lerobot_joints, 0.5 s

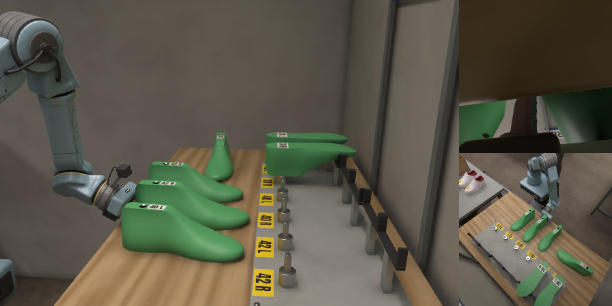R joints -55 48 13 122 -132 82 -38, 409 375 21, 90 -5 -44, 5 100 0, 72. Torso joints 478. Base. Camera 688 -452 433, -10 95 -29, 99 10 0
{"j1.pos": -55.0, "j2.pos": 48.3, "j3.pos": 13.2, "j4.pos": 121.8, "j5.pos": -131.7, "j6.pos": 82.3, "j7.pos": -38.3, "grip.pos": 100, "t1.pos": 478.1, "forward.pos": 0.0, "left.pos": 0.0, "turn_left.pos": 0.0}

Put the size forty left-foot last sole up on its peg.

{"j1.pos": -54.9, "j2.pos": 48.3, "j3.pos": 13.1, "j4.pos": 121.6, "j5.pos": -131.8, "j6.pos": 82.1, "j7.pos": -38.4, "grip.pos": 44, "t1.pos": 478.0, "forward.pos": 0.0, "left.pos": 0.0, "turn_left.pos": 0.0}
